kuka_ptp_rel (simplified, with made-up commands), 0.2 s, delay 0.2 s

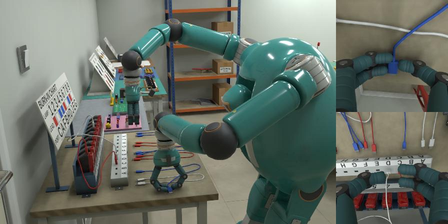R joints 113 45 -103 86 111 -70 -33, 513 -98 180, 3 1 -100, 0 100 1, 18, tips 0 -18 130, 12 17 130, -12 17 131. L joints 68 37 -70 99 66 -92 78, 413 101 0, 0 12 -99, -100 -7 -1, 11, tips 0 17 129, 12 -7 130, -12 -14 130. Torso joints 480. Base. Camera 521 1140 587, -11 -95 -29, -99 12 -4

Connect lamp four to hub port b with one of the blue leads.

R: GRIP(18.5)
L: PTP_REL {A1 0.70, A2 0.19, A3 0.62, A4 0.30, A5 0.82, A6 -0.82, A7 0.02}
L: GRIP(0.0)
L: SET_thumb({thumb_x 0.0, thumb_y -1.0, thumb_z 0.6})
